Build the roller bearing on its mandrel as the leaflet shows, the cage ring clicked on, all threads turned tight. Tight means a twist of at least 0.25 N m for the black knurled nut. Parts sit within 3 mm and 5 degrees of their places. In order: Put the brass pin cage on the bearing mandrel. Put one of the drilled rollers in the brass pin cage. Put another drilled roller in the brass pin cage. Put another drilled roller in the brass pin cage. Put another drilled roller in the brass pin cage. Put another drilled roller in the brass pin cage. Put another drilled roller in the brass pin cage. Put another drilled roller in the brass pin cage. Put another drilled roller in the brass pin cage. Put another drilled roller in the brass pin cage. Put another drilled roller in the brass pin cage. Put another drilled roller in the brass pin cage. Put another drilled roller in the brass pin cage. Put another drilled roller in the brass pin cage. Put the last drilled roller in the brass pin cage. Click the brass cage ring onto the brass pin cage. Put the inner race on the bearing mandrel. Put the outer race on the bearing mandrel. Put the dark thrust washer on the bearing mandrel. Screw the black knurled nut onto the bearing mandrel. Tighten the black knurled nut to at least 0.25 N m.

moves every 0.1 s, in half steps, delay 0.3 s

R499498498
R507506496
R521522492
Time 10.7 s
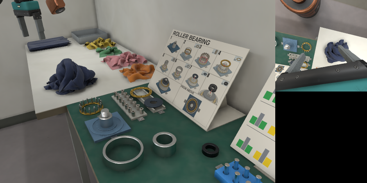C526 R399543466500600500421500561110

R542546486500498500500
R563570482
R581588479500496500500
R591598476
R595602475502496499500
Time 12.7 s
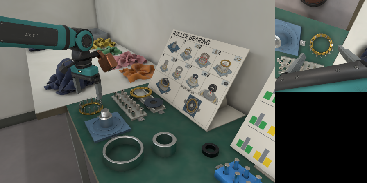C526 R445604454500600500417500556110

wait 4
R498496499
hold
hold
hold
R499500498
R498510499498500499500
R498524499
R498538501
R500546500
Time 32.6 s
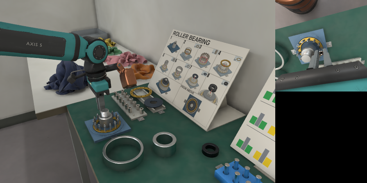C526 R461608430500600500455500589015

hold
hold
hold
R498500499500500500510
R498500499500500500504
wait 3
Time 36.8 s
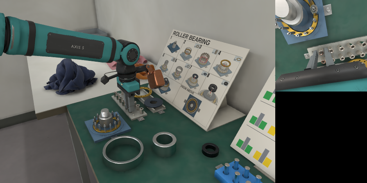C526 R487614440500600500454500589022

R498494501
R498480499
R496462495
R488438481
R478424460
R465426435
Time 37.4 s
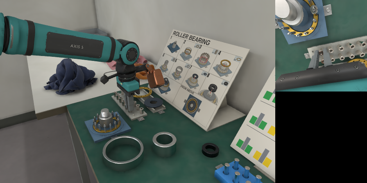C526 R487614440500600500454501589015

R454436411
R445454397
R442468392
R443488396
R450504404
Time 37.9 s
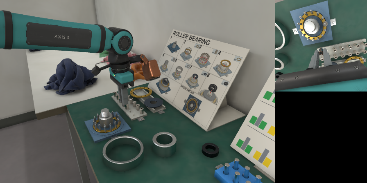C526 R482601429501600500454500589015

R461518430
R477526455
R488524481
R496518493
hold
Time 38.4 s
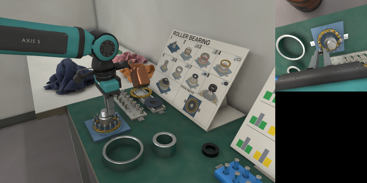C526 R472600411500600500454500589015

hold
R498498499
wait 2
R498510499500502500500
R498524499
R498540499502502501500
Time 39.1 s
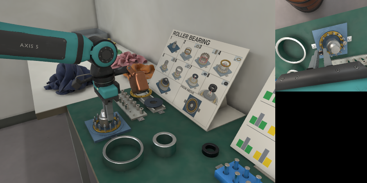C526 R471603409500600500454501589015

R498544499
R498540499
R498532499
hold
hold
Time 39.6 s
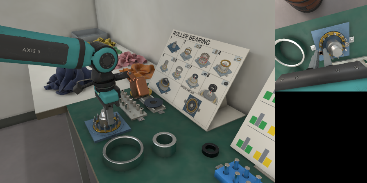C526 R471608409500600500455500589015

hold
hold
R498500499500500500510
R498500499500500500504
hold
hold
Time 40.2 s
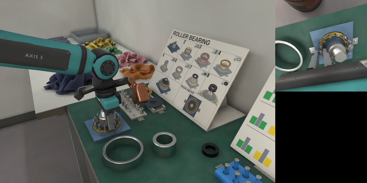C526 R471613409500600501455499589015

R498486501
R498466501
R501438504
R503410512
R509404531499498498500
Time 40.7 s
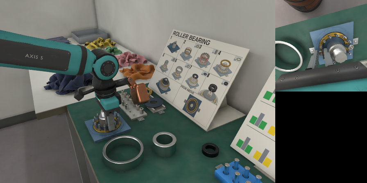C526 R471613409499600501455499589019

R516420556
R524456583498494501504
R531494608500494500500
R537524622500492500500
R537538629500492500500
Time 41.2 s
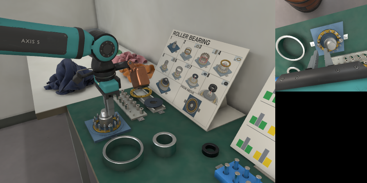C526 R473598413500600501455500589019

R535544621500492500500
R528548604
R521552579502496499500
R512560551
R508556527502498499500
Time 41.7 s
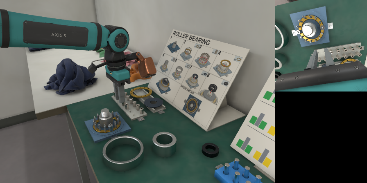C526 R480601436500600499450500587023

R503546512
R499528504
hold
R498504501
hold
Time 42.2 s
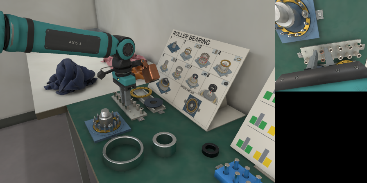C526 R483612447500600500449500586023

hold
R498498499
R498496499500500500486
hold
hold
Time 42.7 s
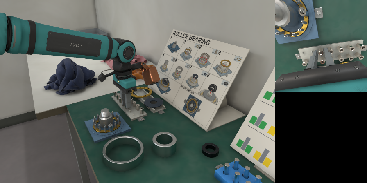C526 R483614447500600500448500586023

hold
R498494499
R498478499500498500500
R492456494500496500500
R474432481500490500500
R452420462500482500500
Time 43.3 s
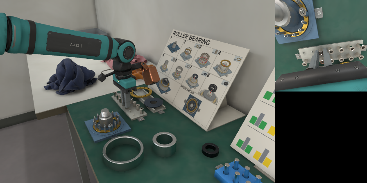C526 R483614447500600500448500586015

R425428441500470500500
R405446423500462500500
R395470416500458500500
R395486416500460500500
R414504431500466500500
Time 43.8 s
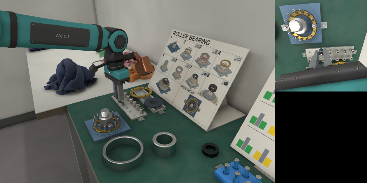C526 R476602441500600500439500579015

R438516449498476501500
R465520473
R483516486
R494510493500498500500
R497502497
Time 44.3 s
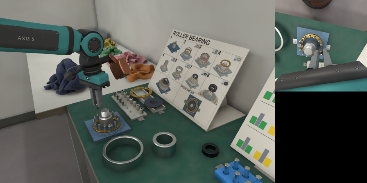C526 R459601428500600500423500563015

hold
hold
R498510499
R498524499
R499540498
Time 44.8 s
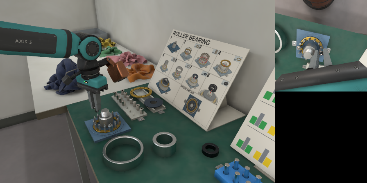C526 R457603426500600500421500561015

R500546500
R499542498
R498530499
R498518499
hold
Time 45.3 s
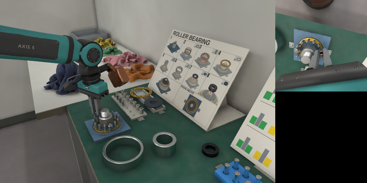C526 R457609426500600500421500561015

hold
hold
R498498501500500500510
R498498501500500500504
hold
hold
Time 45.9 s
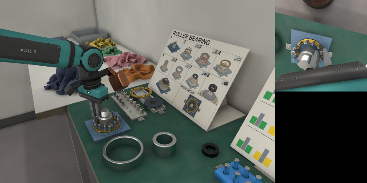C526 R457613426500600500421500561015

R499486498
R498466499
R504436501500498500500
R514408504500496500500
R536404510500492500500
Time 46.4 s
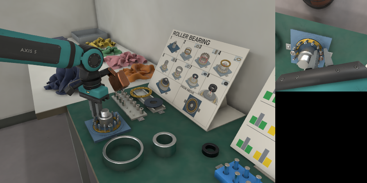C526 R457612426500600500421500561019

R563424517500488500500
R592462523500484500504
R615498529500480500500
R630524531500478500500
R635536534500476500500
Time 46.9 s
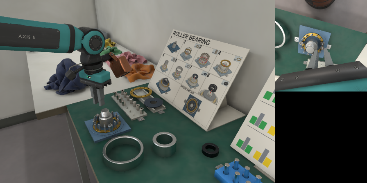C526 R462598428500600500419500558019

R628542532500476500500
R610546527502480499500
R583552520502484499500
R556560513501490498500
R531558508499494498500
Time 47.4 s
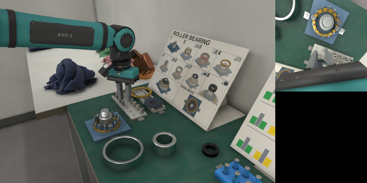C526 R487601434499600500411500546023

R514546504
R502530501
hold
hold
hold
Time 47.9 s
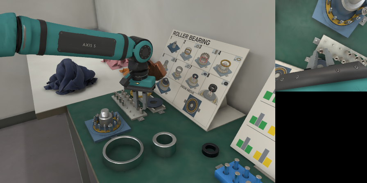C526 R499612437500600500408500539023

hold
R498498501500500500486
hold
hold
hold
R498494499
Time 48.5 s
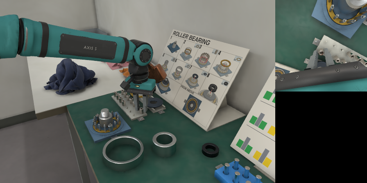C526 R499614437500600500408500539017

R498476499
R492454494501502498500
R474436474501508498500
R451430452500514500500
R427438427500522500500
R412450411500528500500
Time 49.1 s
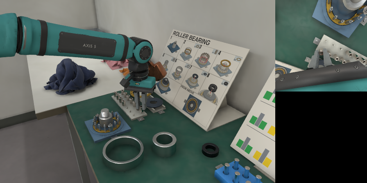C526 R498611437500600500408500539015

R405464402500530500500
R406476404498528501500
R424496424498522501500
R445514447498516501500
R471520471
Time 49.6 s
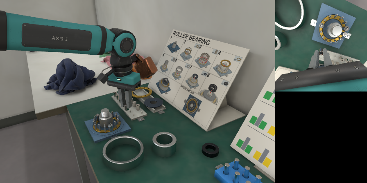C526 R484600421501600501416500554015

R486518487
R494508495500502500500
hold
hold
hold
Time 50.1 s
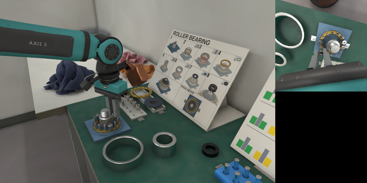C526 R475603413500600500421500561015

R497510497
R495524497
R495538497500502500500
R498542499
R498540499
R498532499
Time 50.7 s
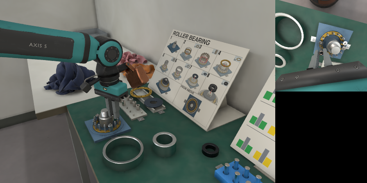C526 R475605413500600500421500561015

R498518499
hold
hold
hold
R498498499500500500510
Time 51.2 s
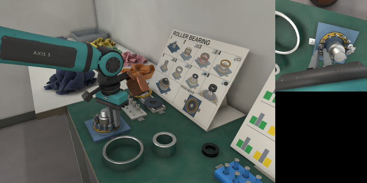C526 R475612413500600500421500562015

R498498499500500500504
hold
hold
R498494501
R500476500
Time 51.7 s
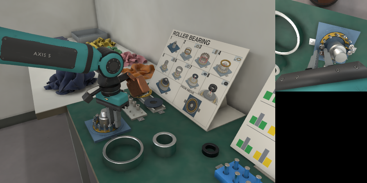C526 R475613412500600500421500562019

R500452500500498500500
R501422510500496500500
R501402525500492500500
R505412553500484500500
R508438579500476500504
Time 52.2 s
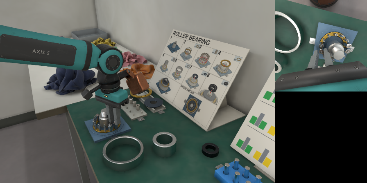C526 R475609412500600500421500561019

R510480607500466500500
R513510625500462500500
R512532636500458500500
R512540636500458500500
R510546622502462499500
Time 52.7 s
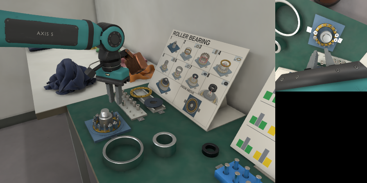C526 R477596426500600500413500549023

R508550602502470499500
R506556571502478499500
R502560543
R500552523
R498538509
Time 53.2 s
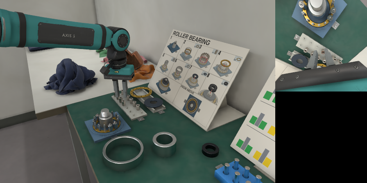C526 R480605450500600500403500526023

R499522502
hold
hold
R498498499500498500500
hold
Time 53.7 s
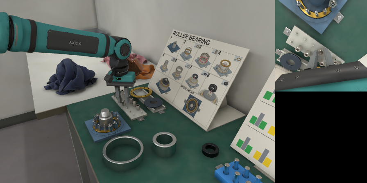C526 R480614454500600500402500522023

hold
hold
R499498498500500500486
hold
hold
hold
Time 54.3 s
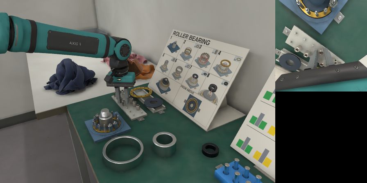C526 R480614454500600500402500521023

R498488499
R498470499
R488446487
R474426466
R454422440
R437430418
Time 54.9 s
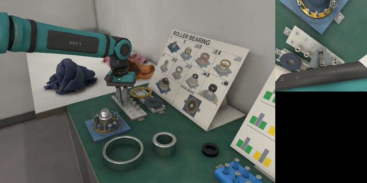C526 R480613454500600500402500521015

R426448403
R420464394
R419480392
R420494394
R432510409
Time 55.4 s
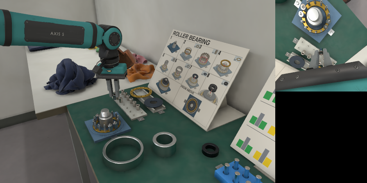C526 R471600443500600500402500521015

R450524435
R471528463
R485524484
R493514491
hold
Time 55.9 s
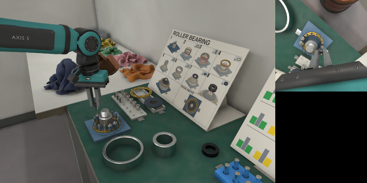C526 R457599424500600500402500521015

hold
hold
hold
hold
R498510501
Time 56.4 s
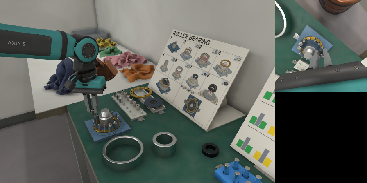C526 R455603422500600500402500521015

R498524501
R498538501
R498544501
R498540499
R498532499
R498518499
hold
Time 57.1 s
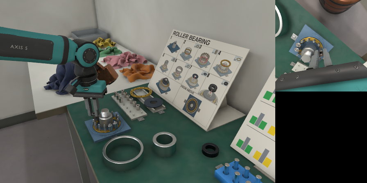C526 R455608422500600500402500521015

hold
hold
R498498499502500501510
R498498499501500502504
R500496500
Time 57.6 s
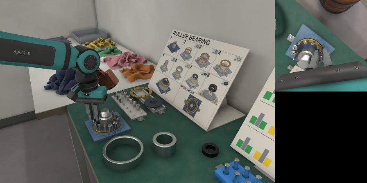C526 R455612422500600500402500521015

R502480499
R500460500
R505428503
R515408508
R535410519
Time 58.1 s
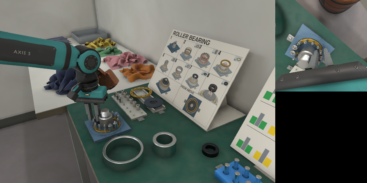C526 R455612422499600500402499521019

R555430532500500500504
R579466544
R597496555
R609520560
R611530562
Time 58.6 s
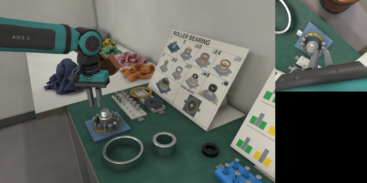C526 R458598424500600500402499521019

R611536560
R604538558
R589542549501500498500
R572546540
R547550526
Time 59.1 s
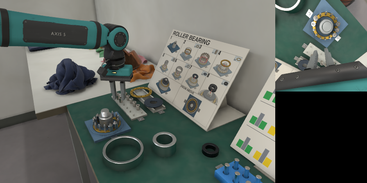C526 R480600436499600500402499521023

R527554515
R510546507
R503534503
hold
hold
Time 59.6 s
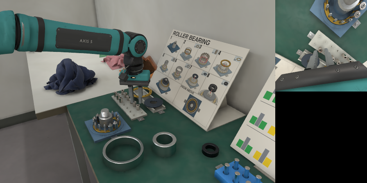C526 R494608444499600500402499521023

hold
hold
R498498499500500500486
hold
hold
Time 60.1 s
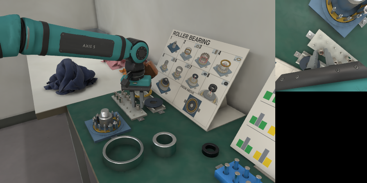C526 R495614444500600500402500521023

hold
R498494499
R498478499
R494456493
R480438473
R464428446
R443436418499502498500
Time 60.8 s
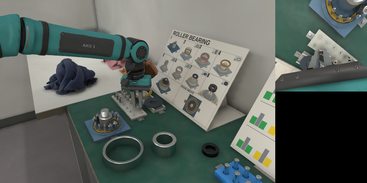C526 R495613444500600500402500521015

R431450399
R425466391
R428478394498500501500
R440496415
R458512441
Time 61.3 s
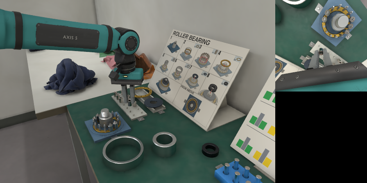C526 R487602431501600501402500522015

R476518467
R489516484
hold
R498504499
hold
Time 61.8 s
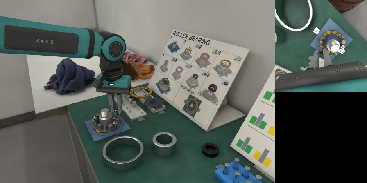C526 R477602417500600500402500522015

hold
hold
R498508501
R500522500
R500536500
R500544500
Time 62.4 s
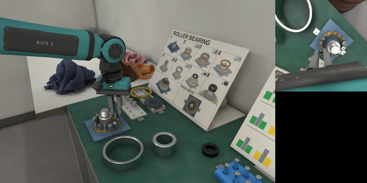C526 R477603417500600500402500522015

R498538499502500499500
R498530499
R498516499
hold
hold
